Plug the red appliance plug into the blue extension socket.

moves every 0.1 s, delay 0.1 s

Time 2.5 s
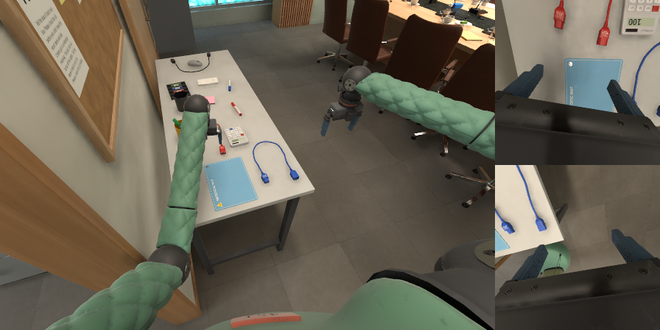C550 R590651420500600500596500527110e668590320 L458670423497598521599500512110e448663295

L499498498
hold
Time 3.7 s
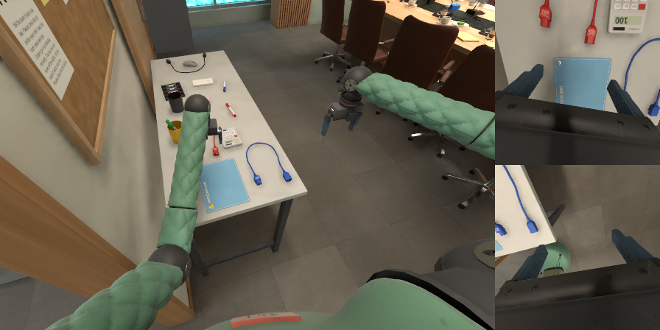C550 R591651420500600500596500527110e668590320 L459670423497598521599500512110e448663295

B500465500
B500461500
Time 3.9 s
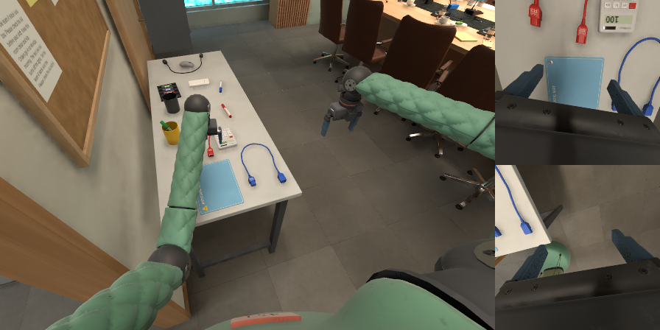C550 R591651420500600500596500527110e669590320 L458670423498598521599500512110e448663295

B500459500
B500457500
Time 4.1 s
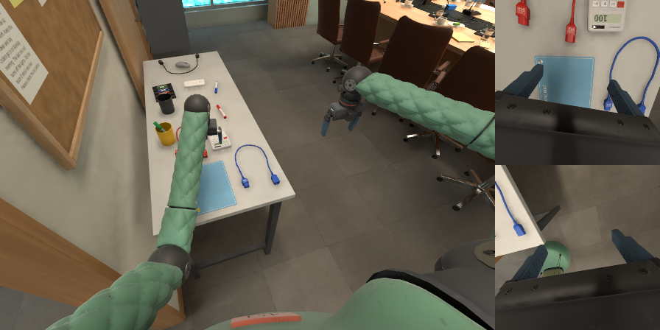C550 R591651420500600500596500527110e668590320 L458670423497598521599500512110e448663295

B500455500
B500454500
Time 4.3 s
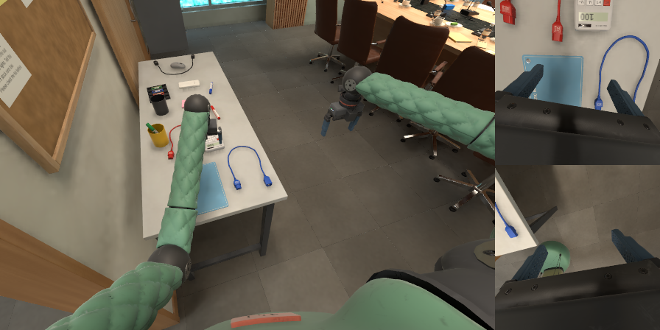C550 R591651420500600500596500527110e668590320 L458670423497598521599500512110e448663295

B500454500
B500453500
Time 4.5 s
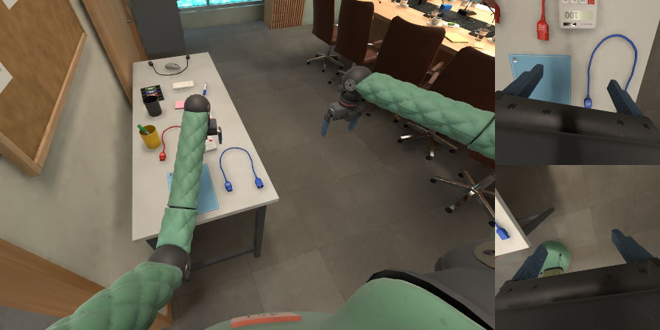C550 R590651420500600500596500527110e668590320 L458670423497598521599500512110e447663294

R498497498 B500451500
B500453500
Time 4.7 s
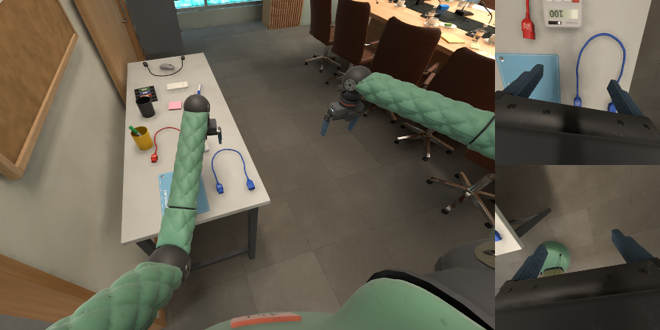C550 R591651420500600500596500527110e668590320 L458670423498598521599500512110e448663295

B500455500
B500455500
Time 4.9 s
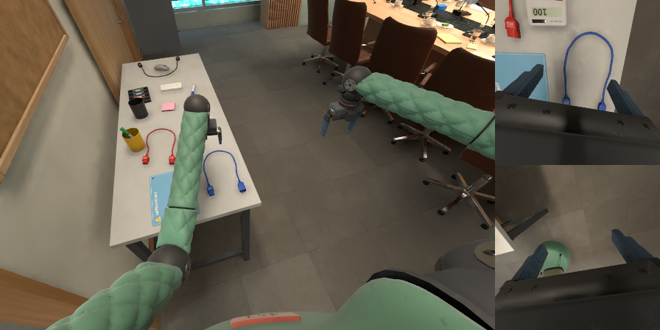C550 R590651420500600500596500527110e668590320 L458670423497598521599500512110e447663294

B500457500
B500460500
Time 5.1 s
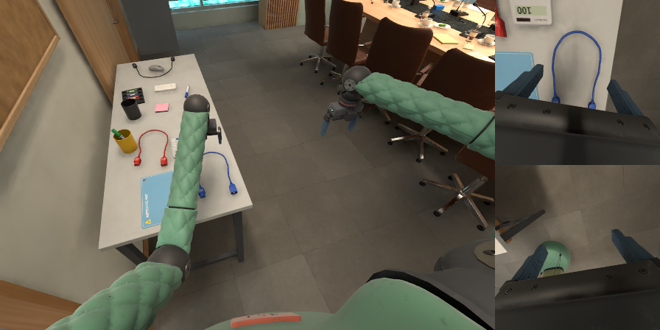C550 R590651420500600500596500527110e667590320 L458670423497598521599500512110e447663294

B500462499
B500465499
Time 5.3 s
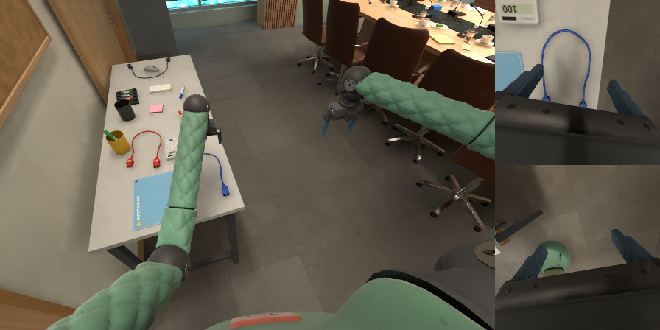C550 R590651420500600500596500527110e668590320 L458670423497598521599500512110e447663294

B500468500
B500472500
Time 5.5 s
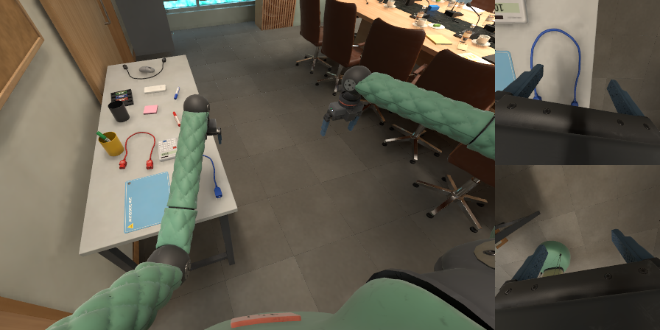C550 R590651420500600500596500527110e667590320 L458670423497598521599500512110e447663294

B500476500
B501481500
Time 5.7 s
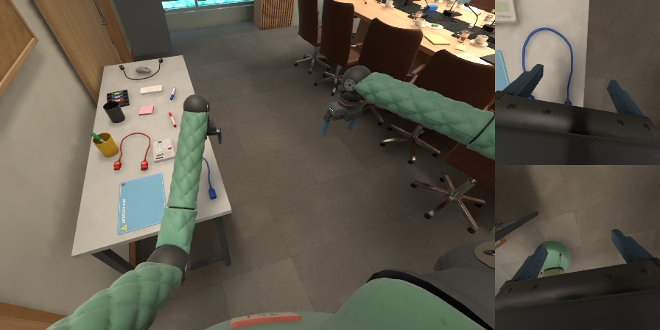C550 R590651420500600500596500527110e667590320 L457670423497598521599500512110e447663294

B501486500
B500489500
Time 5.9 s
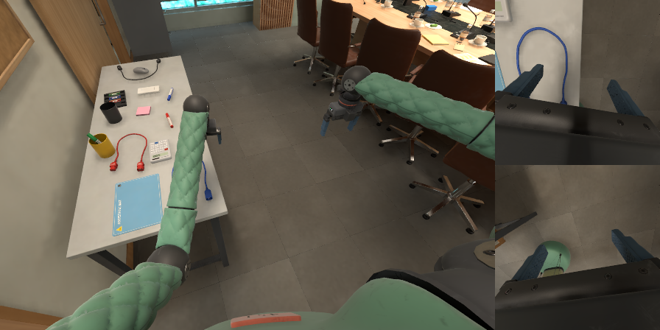C550 R590651420500600500596500527110e667590320 L457670423497598521599500512110e447663294

B500494501
hold
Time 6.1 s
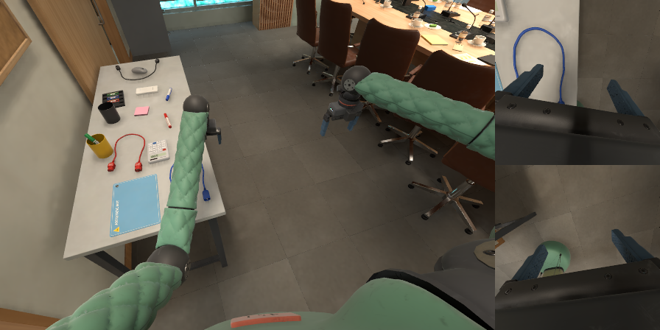C550 R590651420500600500596500527110e667590320 L457670423497598521599500512110e447663294

hold
hold
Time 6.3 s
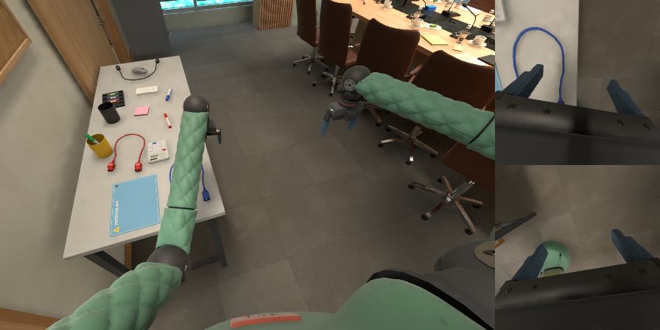C550 R590651420500600500596500527110e668590320 L458670423497598521599500512110e447663294

hold
hold
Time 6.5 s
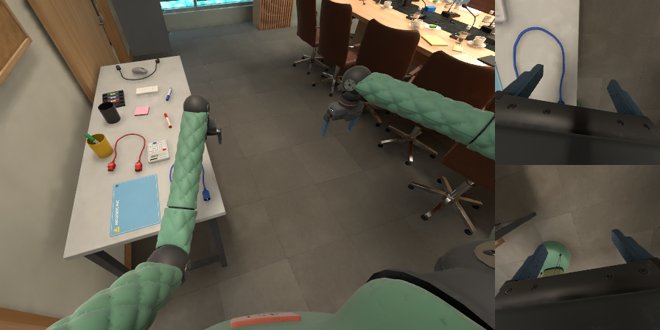C550 R590651420500600500596500527110e668590320 L458670423498598521599500512110e448663295

R491499496500500500460 L492499499500500500460
R479499493501500500460 L482499499500500500460
